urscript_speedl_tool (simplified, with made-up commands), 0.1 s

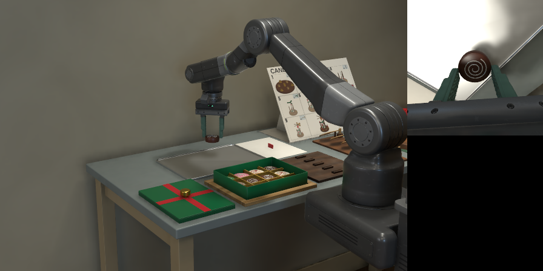R 27 603 2023, 0 100 0, -98 0 22, 49. Base. Camera 685, 0 29 96, 100 1 0

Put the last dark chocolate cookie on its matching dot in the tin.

speedl(in_tool([0.193, -0.108, -0.009, 0.00, 0.00, 0.00]), a=5)
rq_move(145)
set_base([0.000, 0.000, 0.00])
